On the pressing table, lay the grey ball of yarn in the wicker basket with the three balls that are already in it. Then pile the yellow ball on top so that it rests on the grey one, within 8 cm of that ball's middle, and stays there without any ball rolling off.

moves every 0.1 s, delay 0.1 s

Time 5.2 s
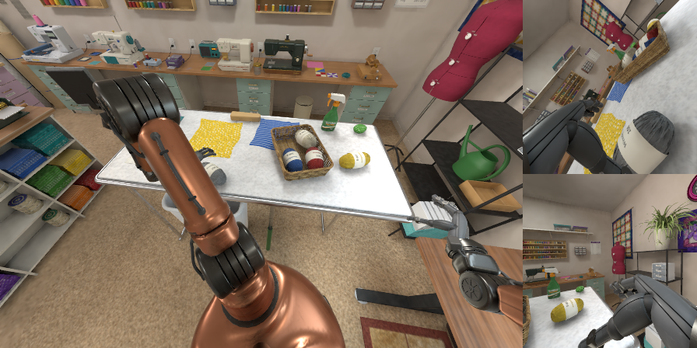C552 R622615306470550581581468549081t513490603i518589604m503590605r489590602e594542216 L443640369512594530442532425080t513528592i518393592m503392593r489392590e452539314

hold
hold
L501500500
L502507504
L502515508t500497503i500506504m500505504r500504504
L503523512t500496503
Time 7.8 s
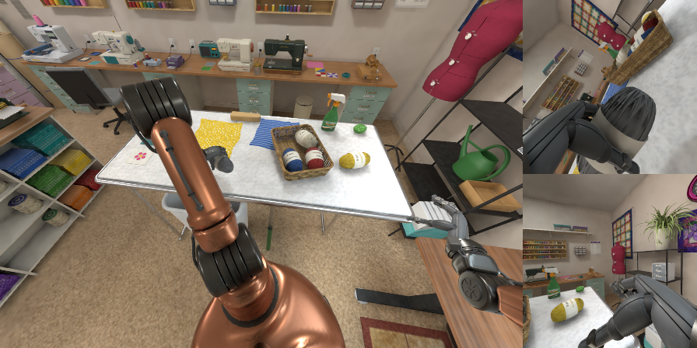C552 R622615306470550581581468549081t513490603i518589604m503590605r489590602e594542216 L457644384510595529437528428070t512506605i518423605m503423606r490422602e456542321

L540470522498505502500
L541475523498505502500r500504500
L543481525498504502500
L545486525499504502500
L547491526499505502500t499493501r500504500
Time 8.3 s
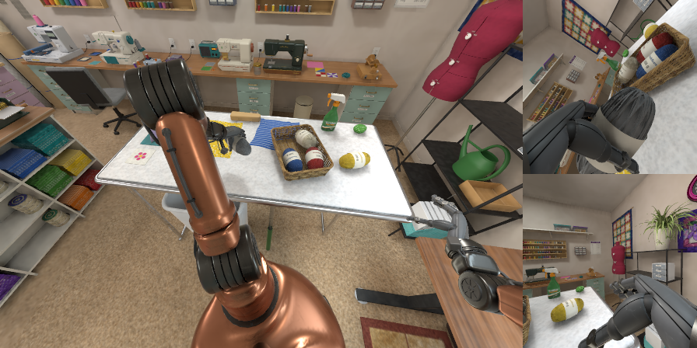C552 R622615306470550581581468549081t513490603i518589604m503590605r489590602e594542216 L479629396508597524430522432066t512503605i518425605m503424606r490425602e465536318

L546494526498505502500t498492501i500508500m500505499
L547497526498504502500
L547499526498504502500t499492501r500504500
L547501526498505502500i500507500m500504500r500504500
L547501527499505502500t500492501
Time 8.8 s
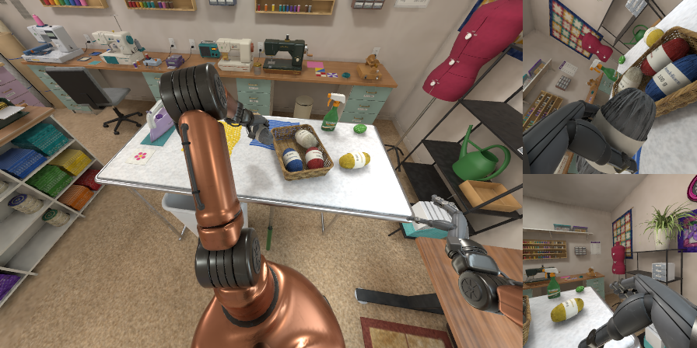C552 R622615306470550581581468549081t513490603i518589604m503590605r489590602e594542216 L505626410506598520423517438062t511501605i518427606m503427605r490427602e474541326

L547502526499504502500r500504500
L547504525498504502500
L544507524498504502500
L538508521499503502500t500492501i500506500m500503500r500504500
L528508515500502501500
